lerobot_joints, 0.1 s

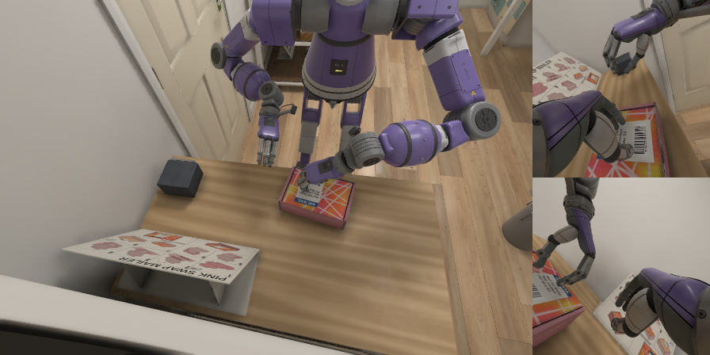R joints -5 49 -26 144 138 49 -120, 372 -173 152, 65 -6 -76, 75 25 62, 20, tips 15 29 124, 21 64 125, 4 64 125, -13 64 121. L joints 68 35 -69 110 67 -57 -6, 392 -24 100, -9 -8 -99, -31 95 -5, 37, tips 16 -23 124, 21 -75 126, 4 -74 126, -13 -75 122. Torso joints 478. Base. Camera 830 -5 828, -50 -20 -84, -23 97 -10
{"right_j1.pos": -4.9, "right_j2.pos": 49.3, "right_j3.pos": -26.3, "right_j4.pos": 143.8, "right_j5.pos": 137.6, "right_j6.pos": 48.9, "right_j7.pos": -120.5, "right_grip.pos": 21, "right_thumb_x.pos": 15.2, "right_thumb_y.pos": 29.2, "right_thumb_z.pos": 123.9, "right_index_x.pos": 21.2, "right_index_y.pos": 63.9, "right_index_z.pos": 125.3, "right_middle_x.pos": 4.1, "right_middle_y.pos": 64.1, "right_middle_z.pos": 125.0, "right_ring_x.pos": -12.7, "right_ring_y.pos": 64.3, "right_ring_z.pos": 121.2, "left_j1.pos": 67.6, "left_j2.pos": 35.3, "left_j3.pos": -68.7, "left_j4.pos": 110.3, "left_j5.pos": 66.6, "left_j6.pos": -56.7, "left_j7.pos": -5.6, "left_grip.pos": 38, "left_thumb_x.pos": 15.8, "left_thumb_y.pos": -22.6, "left_thumb_z.pos": 124.1, "left_index_x.pos": 21.1, "left_index_y.pos": -74.5, "left_index_z.pos": 125.7, "left_middle_x.pos": 3.6, "left_middle_y.pos": -74.3, "left_middle_z.pos": 125.9, "left_ring_x.pos": -12.6, "left_ring_y.pos": -75.2, "left_ring_z.pos": 121.6, "t1.pos": 478.2, "forward.pos": 0.0, "left.pos": 0.0, "turn_left.pos": 0.0}

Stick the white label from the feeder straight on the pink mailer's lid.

{"right_j1.pos": -4.9, "right_j2.pos": 49.2, "right_j3.pos": -26.4, "right_j4.pos": 143.7, "right_j5.pos": 137.6, "right_j6.pos": 48.8, "right_j7.pos": -120.5, "right_grip.pos": 21, "right_thumb_x.pos": 15.3, "right_thumb_y.pos": 29.2, "right_thumb_z.pos": 124.0, "right_index_x.pos": 21.2, "right_index_y.pos": 64.0, "right_index_z.pos": 125.2, "right_middle_x.pos": 4.1, "right_middle_y.pos": 64.1, "right_middle_z.pos": 124.9, "right_ring_x.pos": -12.7, "right_ring_y.pos": 64.4, "right_ring_z.pos": 121.1, "left_j1.pos": 67.2, "left_j2.pos": 35.8, "left_j3.pos": -68.7, "left_j4.pos": 111.2, "left_j5.pos": 66.4, "left_j6.pos": -56.7, "left_j7.pos": -5.1, "left_grip.pos": 42, "left_thumb_x.pos": 15.4, "left_thumb_y.pos": -19.6, "left_thumb_z.pos": 124.0, "left_index_x.pos": 21.1, "left_index_y.pos": -74.7, "left_index_z.pos": 125.7, "left_middle_x.pos": 4.4, "left_middle_y.pos": -74.5, "left_middle_z.pos": 125.1, "left_ring_x.pos": -12.6, "left_ring_y.pos": -75.2, "left_ring_z.pos": 121.6, "t1.pos": 478.3, "forward.pos": 0.0, "left.pos": 0.2, "turn_left.pos": 0.0}
